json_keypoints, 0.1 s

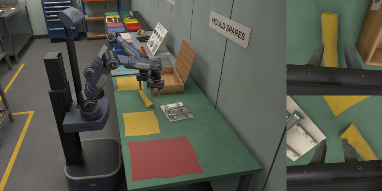R 526 -153 102, 0 0 -100, -93 38 0, 34. L 462 33 71, 0 0 -100, 100 9 0, 44. Base. Camera 314 -1564 948, 8 86 -51, 99 -10 -2
{"right": {"points": [525.5, -152.7, 222.5, 550.4, -162.7, 102.5, 500.8, -142.4, 102.5]}, "left": {"points": [462.4, 33.7, 190.6, 493.6, 36.2, 70.5, 430.2, 30.6, 70.7]}, "base": [0.0, 0.0, 0.000]}

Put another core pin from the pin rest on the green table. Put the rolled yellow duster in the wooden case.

{"right": {"points": [543.0, -164.1, 222.0, 565.9, -177.5, 101.9, 519.8, -150.1, 102.1]}, "left": {"points": [462.2, 26.5, 189.9, 494.8, 29.3, 69.7, 428.5, 23.0, 70.0]}, "base": [0.1, 0.0, 0.000]}
